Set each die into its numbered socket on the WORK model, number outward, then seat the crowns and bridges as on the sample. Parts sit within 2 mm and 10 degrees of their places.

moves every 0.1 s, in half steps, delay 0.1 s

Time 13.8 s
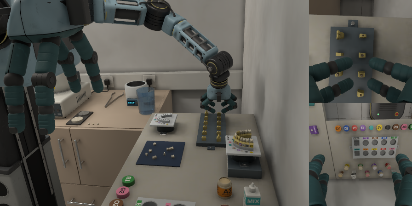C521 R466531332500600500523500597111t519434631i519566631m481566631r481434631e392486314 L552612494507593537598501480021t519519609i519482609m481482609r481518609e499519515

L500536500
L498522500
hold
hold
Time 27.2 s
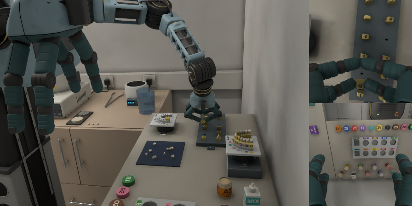C521 R466531332500600500523500597111t519434631i519566631m481566631r481434631e392486314 L534607477505593537599499490000t519507608i519493608m481486608r481513609e500516513

L441470525500448502500
L437484526500446502500
L435494528500446502500
L435498528500444500500
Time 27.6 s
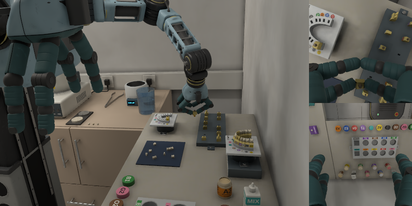C521 R466531332500600500523500597111t519434631i519566631m481566631r481434631e393486314 L525602481494593536598499518000t519507608i519493608m481486608r481513609e498514520

L435500526500444500500
L435500524500446500500e482496535
L435500524500446502500
L435500524500446502500
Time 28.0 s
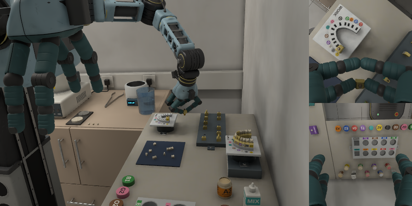C521 R466531333500600500523500597111t519434631i519566631m481566631r481434631e393486314 L513602485483593532587499549000t519507608i519493608m481486608r481513609e494514527

L435500522500446502500
L437500522500446502500
L437500522500446502500
L439500521500446500500
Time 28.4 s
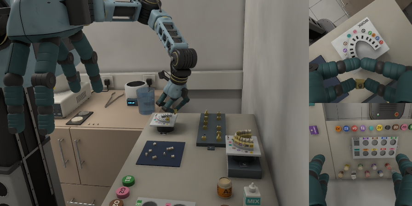C521 R466531333500600500523500597111t519434631i519566631m481566631r481434631e393486314 L503603488474593526569499572000t519507608i519493608m481486608r481513609e489514534

L445504517500448500500
L453510515500450500500
L466522508500460502500
L478530505500472502500
